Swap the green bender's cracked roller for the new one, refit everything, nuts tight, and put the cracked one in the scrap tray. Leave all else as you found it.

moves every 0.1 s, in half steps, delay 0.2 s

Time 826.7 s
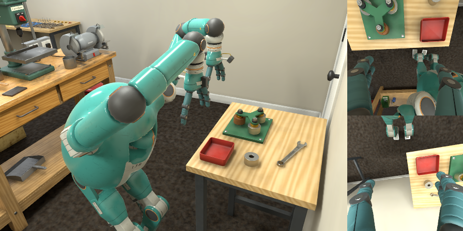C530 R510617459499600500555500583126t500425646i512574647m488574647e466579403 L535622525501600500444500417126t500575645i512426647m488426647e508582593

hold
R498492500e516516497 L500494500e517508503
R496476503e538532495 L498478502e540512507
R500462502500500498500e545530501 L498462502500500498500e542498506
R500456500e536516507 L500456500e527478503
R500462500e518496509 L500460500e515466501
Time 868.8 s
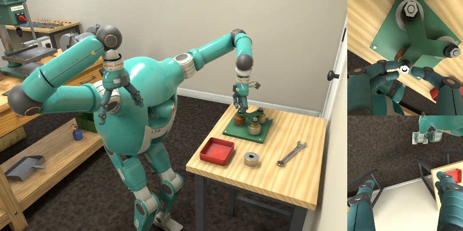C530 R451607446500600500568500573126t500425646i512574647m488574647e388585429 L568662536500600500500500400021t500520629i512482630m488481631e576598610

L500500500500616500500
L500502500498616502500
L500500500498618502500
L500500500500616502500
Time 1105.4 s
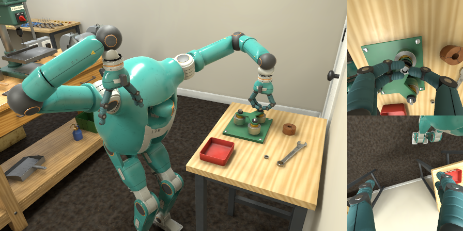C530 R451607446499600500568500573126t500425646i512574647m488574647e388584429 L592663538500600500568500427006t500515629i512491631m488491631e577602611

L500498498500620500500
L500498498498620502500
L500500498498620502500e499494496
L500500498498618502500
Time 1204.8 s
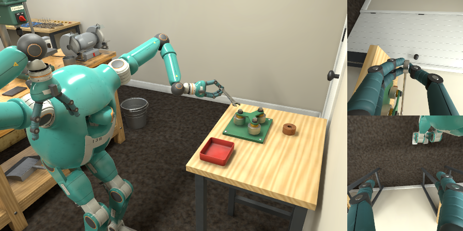C530 R402607432500600500549500587126t500425646i512574647m488574647e345585401 L553658589598512517512401504000t500508645i512492646m488492646e476604634

L499512484498498498500
L501508494
L501506496e510498490
L501506496
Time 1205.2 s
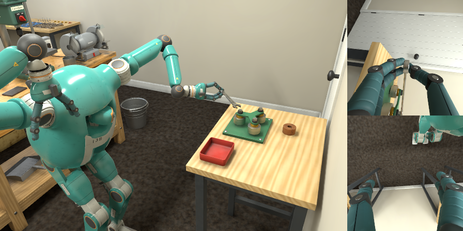C530 R402607432499600500549500587126t500425646i512574647m488574647e345585401 L552660586598512518511401505000t500508645i512492646m488492646e479605631

L503504493
L503506495
L505502493
L505502493
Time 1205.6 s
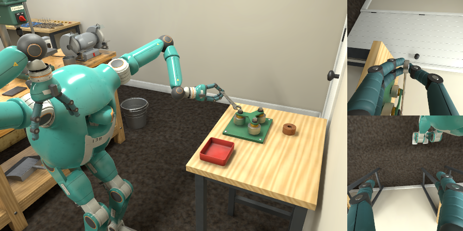C530 R402607432500600500549500587126t500425646i512574647m488574647e345584401 L553661585598511519511401505000t500508645i512492646m488492646e481605629

L502502491
L502500491
hold
hold
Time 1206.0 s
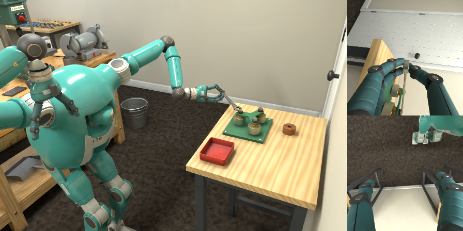C530 R402607432500600500549500587126t500425646i512574647m488574647e345585401 L554662584598512518511401506000t500508645i512492646m488492646e483606628

hold
L499500496
L500500492
L502500489
L504498491
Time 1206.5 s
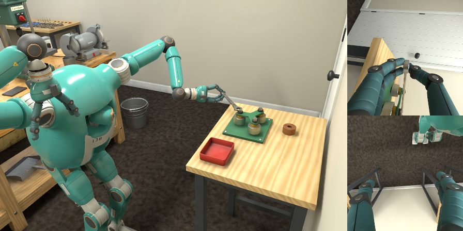C530 R402607432500600500549500587126t500425646i512574647m488574647e345585401 L554662583598512518511401506000t500508645i512492646m488492646e484606627

L507498493
L507500495498502500500
L507500497498504500500
L511500502498508500500
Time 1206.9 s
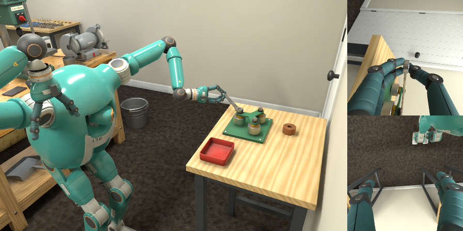C530 R402607432500600500549500587126t500425646i512574647m488574647e345585401 L555662581598512518511401505000t500508645i512492646m488492646e485606626

L523500504500514500500t500476486i500525485m500528482
L534500506500520500500
L544500506498526500500
L550500505498530500500
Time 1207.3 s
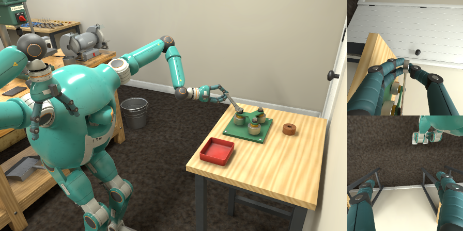C530 R402607432500600500549500587126t500425646i512574647m488574647e345585401 L558662582599511511511401505000t500508645i512492646m488492646e483606628

L551498502498532500500
L551498500498532500500
L552498496498530502500
L552500494500530502500
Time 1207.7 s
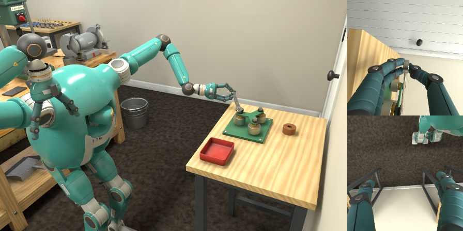C530 R402607432500600500549500587126t500425646i512574647m488574647e345585401 L569662582599511488511401502000t500508645i512492646m488492646e478604632

L553498492500530500500
L553498488498530502500
L552498486498528502500
L554498483498528500500
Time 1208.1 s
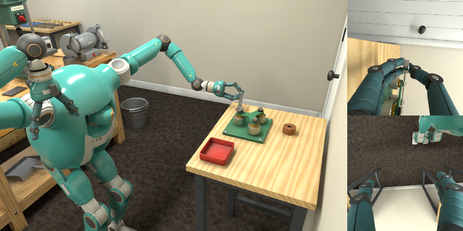C530 R402607432500600500549500587126t500425646i512574647m488574647e345585401 L579662581593511465511401499000t500508645i512492646m488492646e478605632

L553498480498528500500e538516464
L549498480498526502500
L534496485498516502500
hold
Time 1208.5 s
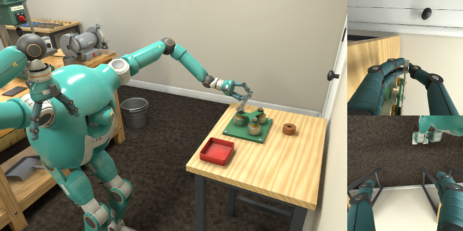C530 R402607432500600500549500587126t500425646i512574647m488574647e345585401 L589662576583511445511401496000t500508645i512492646m488492646e484608627

hold
hold
L522498490498508500500
L539496478498516500500t500476487
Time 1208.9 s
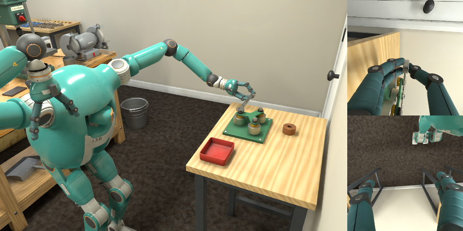C530 R402607432500600500549500587126t500425646i512574647m488574647e345585401 L591662575580511441511401495000t500508645i512492646m488491646e487609624

L546496473498522500500
L545496471498524500500
L543496469498524502500
L539494468498522502500
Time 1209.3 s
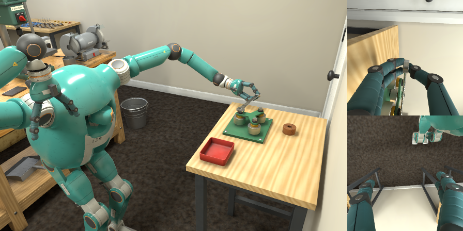C530 R402607432500600500549500587126t500425646i512574647m488574647e345585401 L597662571571511430509401494000t500508644i512492646m488491646e492613618

L526496477498514502500
L516496487
L509496492
hold
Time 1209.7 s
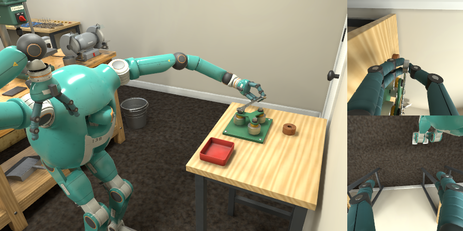C530 R402607432500600500549500587126t500425646i512574647m488574647e345585401 L602662567560512421509401492000t500508644i512492646m488491646e499623606

hold
L504496497498496500500
L500496502498494502500
L497498507498494502500
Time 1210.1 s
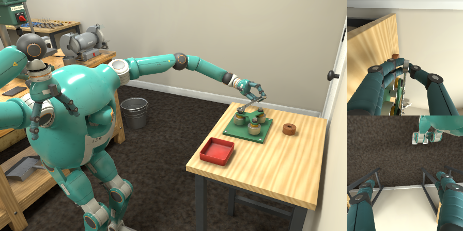C530 R402607432500600500549500587126t500425646i512574647m488574647e345585401 L602662567560512421509401492000t500508644i512492646m488491646e500623605

L494498509498492502500
L494498509498492502500
L494496509498492500500
L495498507498494500500
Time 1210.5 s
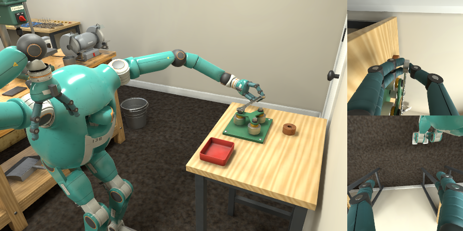C530 R402607432500600500549500587126t500425646i512574647m488574647e345585401 L601662568564512424510401492000t500508645i512492646m488492646e498619609

L495498505
L500498502498500502500
L506498501498502502500
L509498502
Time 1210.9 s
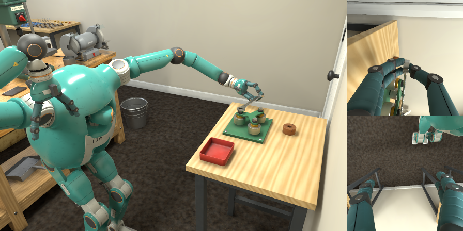C530 R402607432500600500549500587126t500425646i512574647m488574647e345585401 L600662570566512426510401493000t500508645i512492646m488492646e496617612

L509500504498502500500
L507500505498502500500
hold
hold
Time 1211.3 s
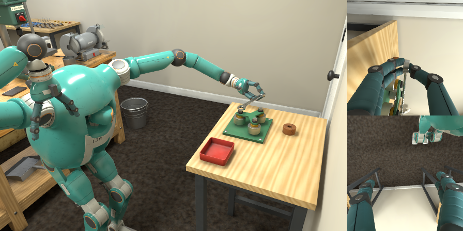C530 R402607432500600500549500587126t500425646i512574647m488574647e345585401 L601662570565512425510401493000t500508645i512492646m488492646e497619610

hold
L506496509
L511492516
L509486517
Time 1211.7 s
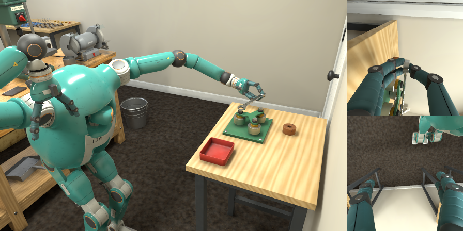C530 R402607432500600500549500587126t500425646i512574647m488574647e345585401 L602662571565512425510401494000t500508645i512492646m488492646e498620609

L507480513
L503484507
L500494502500500500500
hold
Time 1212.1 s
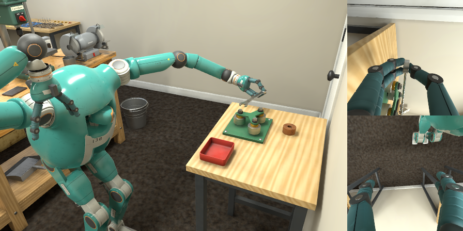C530 R402607432500600500549500587126t500425646i512574647m488574647e345585401 L604659574565512425510401493000t500508645i512492646m488492646e498621608

hold
L495500505498496500500
L486500511500490502500
L474500521500482502500
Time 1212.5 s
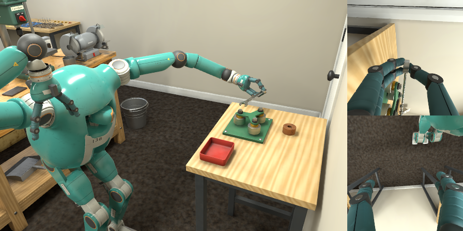C530 R402607432500600500549500587126t500425646i512574647m488574647e345585401 L604659574565512425510401493000t500508645i512492646m488492646e498621608

L460502526500476500500
L450504528500472502500
L444504527498470502500
L439502522498470502500t500477488m500529482
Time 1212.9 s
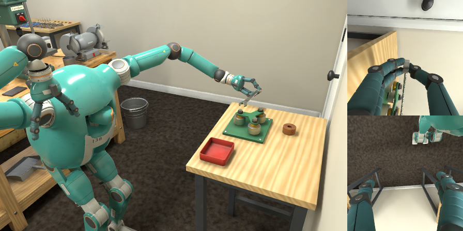C530 R402607432500600500549500587126t500425646i512574647m488574647e345585401 L598659579576512436511401495000t500508645i512492646m488492646e492613619

L438504518500470502500
L438502514500470502500
L437502512500468500500
L438500508500468500500
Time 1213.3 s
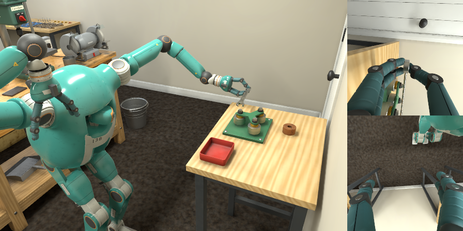C530 R402607432499600500549500587126t500425646i512574647m488574647e345585401 L585659585589512456513401498000t500508645i512493646m488492646e480606631

L438502508500466500500
L438502506498466500500
L437504502498466500500
L438504498500468500500
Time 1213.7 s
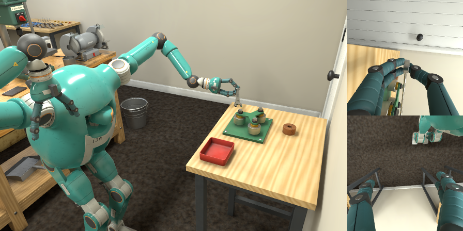C530 R402607432499600500549500587126t500425646i512574647m488574647e345585401 L572659587597512480512401501000t500508645i512493646m488492646e472603636

L440504495500468502500
L444504493500470500500
L451504489500474500500
L466504492500480498500
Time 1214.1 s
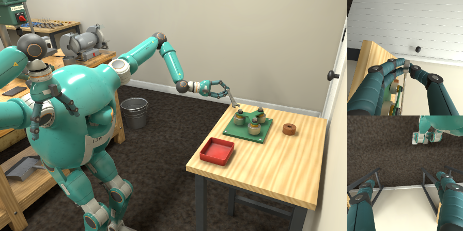C530 R402607432499600500549500587126t500425646i512574647m488574647e345585401 L558659588599513504513401504000t500508645i512493646m488492646e473603636

L478502494500486498500
L489502498
hold
L500498500
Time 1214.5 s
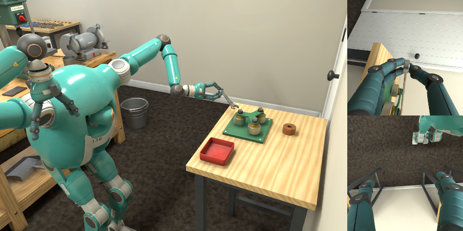C530 R402607432499600500549500587126t500425646i512574647m488574647e345585401 L551660587598513517512401505000t500508645i512493646m488492646e478605632

hold
L500500498498500498500
hold
L502498498498498498500
L503494495498494498500
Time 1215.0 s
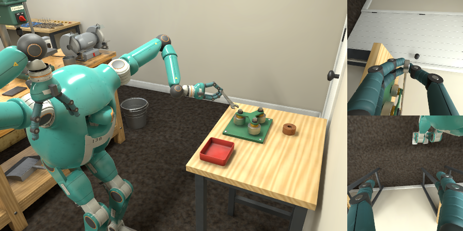C530 R402607432500600500549500587126t500425646i512574647m488574647e345585401 L551660587598512517512401506000t500508645i512493646m488492646e478605632

L505496493496494499500
L503502495
L504506497
L501508496500500500500
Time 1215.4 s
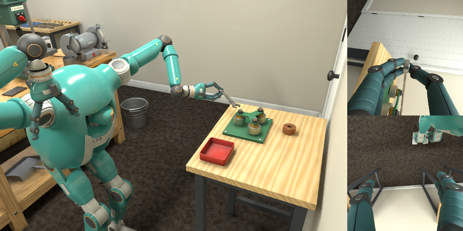C530 R402607432500600500549500587126t500425646i512574647m488574647e345585401 L552660586597512520511401508000t500508645i512493646m488492646e480605631

L501506496
L503504495
L505504493
L505502493
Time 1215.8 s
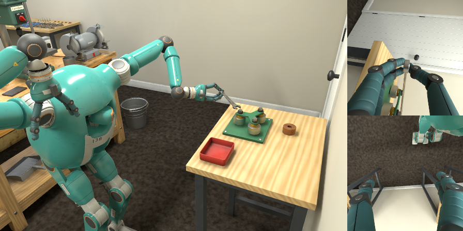C530 R402607432500600500549500587126t500425646i512574647m488574647e345585401 L552661585597512520511401508000t500508645i512493646m488492646e481606629

L503502493
L502500491
hold
hold
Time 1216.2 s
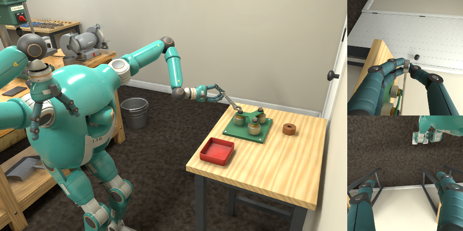C530 R402607432500600500549500587126t500425646i512574647m488574647e345585401 L553662584597512520511401508000t500508645i512493646m488492646e483607628

L500500500
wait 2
L501500496
L500500492
L502500489
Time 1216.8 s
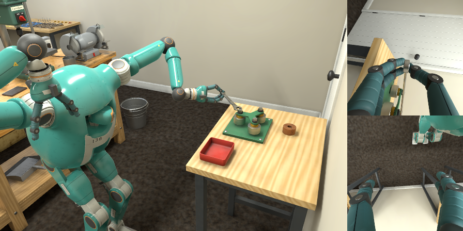C530 R402607432500600500549500587126t500425646i512574647m488574647e345585401 L553662583597512520511401508000t500508645i512493646m488492646e483607628

L504498489
L504498491
L505498495
L508500498500504500500
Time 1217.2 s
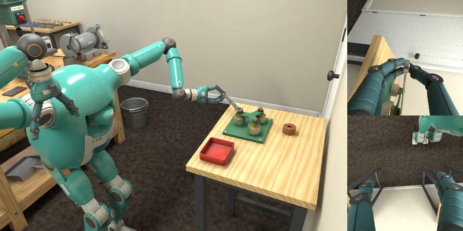C530 R402607432500600500549500587126t500425646i512574647m488574647e345585401 L554662581597512520511401508000t500508645i512493646m488492646e485608626

L513500502500508500500
L520500506498512500500
L528498509498518500500
L539498511498524500500
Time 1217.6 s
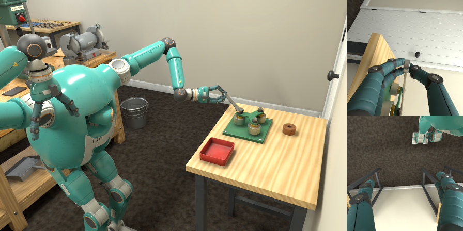C530 R402607432500600500549500587126t500425646i512574647m488574647e345585401 L556662581598512517511401507000t500508645i512493646m488492646e485608626

L549500511498526500500
L553502508498528500500
L554500506498528502500
L554498504498528502500
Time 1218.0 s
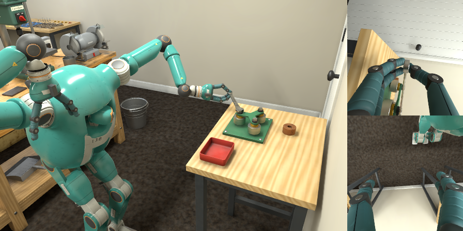C530 R402607432500600500549500587126t500425646i512574647m488574647e345585401 L563662582599511499511401505000t500508645i512493646m488492646e479606631

L551500500500524502500
L535502501500514502500
hold
L512500500
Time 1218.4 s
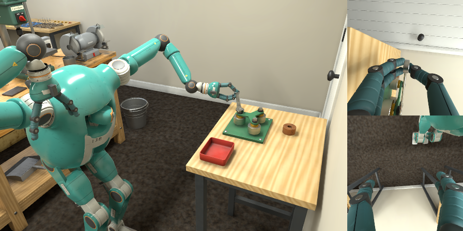C530 R402607432500600500549500587126t500425646i512574647m488574647e345585401 L572662581597511480512401502000t500508645i512493646m488492646e477605633

hold
L514500499
L524500497498504502500
L536500497498506502500
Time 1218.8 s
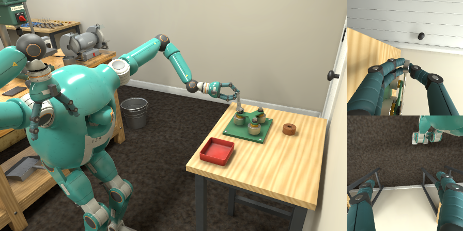C530 R402607432500600500549500587126t500425646i512574647m488574647e345585401 L572662581597511479512401502000t500508645i512493646m488492646e477605633

L530500496
L518500499
hold
hold
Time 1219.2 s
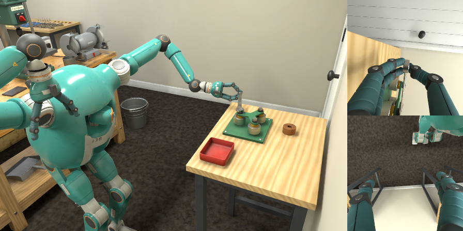C530 R402607432500600500549500587126t500425646i512574647m488574647e345585401 L576662581596512476512401501000t500508645i512493646m488492646e478605632

L526500497498506500500
L536500495498514500500
L530500496498510502500
L520500498i500524486m500529481
hold
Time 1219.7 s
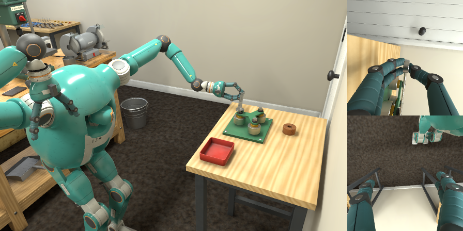C530 R402607432500600500549500587126t500425646i512574647m488574647e345585401 L578662580595511469512401501000t500508645i512493646m488492646e478606632

hold
L526500495498506502500
L535500493498514502500
L531500494
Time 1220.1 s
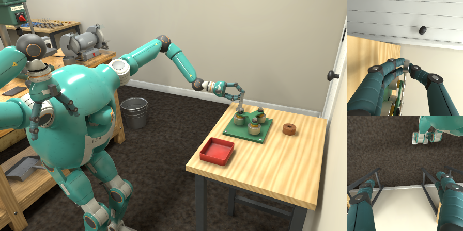C530 R402607432500600500549500587126t500425646i512574647m488574647e345585401 L579662580594511468512401501000t500508645i512493646m488492646e479606632

hold
hold
hold
L526498495498508502500
L537498491498514502500
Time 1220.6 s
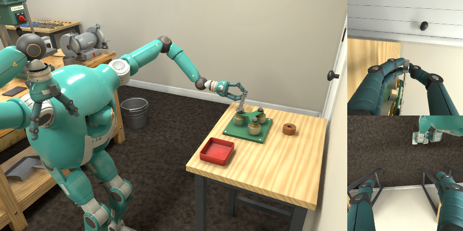C530 R402607432500600500549500587126t500425646i512574647m488574647e345585401 L582662579592511462512401500000t500508645i512493646m488492646e480607631

L531500492
hold
hold
L525498493498506502500
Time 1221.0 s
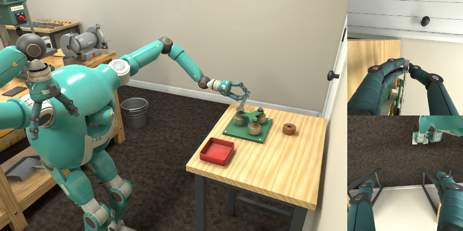C530 R402607432500600500549500587126t500425646i512574647m488574647e345585401 L585662578589512456512401499000t500508645i512493646m488492646e481608630

L537498489498512502500
L531500490498508502500
hold
L514498497
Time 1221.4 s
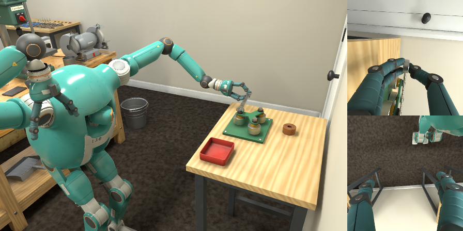C530 R402607432500600500549500587126t500425646i512574647m488574647e345585401 L587662577587512451512401498000t500508645i512493646m488491646e483609629

hold
L516498497498500502500
L525498493498506500500
L533498490498512500500e522510477
